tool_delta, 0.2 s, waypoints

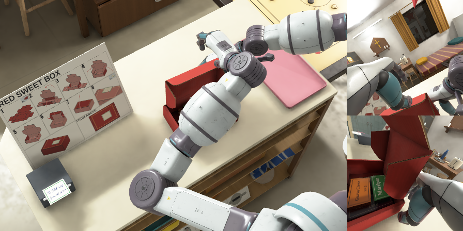R 170 1578 1080, -7 98 -20, -96 -1 28, 51, tips 21 23 153, 30 94 155, 6 94 154. L 139 1325 1020, -19 92 35, 52 40 -75, 48, tips 21 -24 153, 30 -92 154, 6 -92 154. Base. Camera 1627, 1 86 51, 100 -1 0

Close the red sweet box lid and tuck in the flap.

R500500501500500500499t500501500i500500500m500500500 L499485510490501499501t500500500i500501500m500500500 B500500500
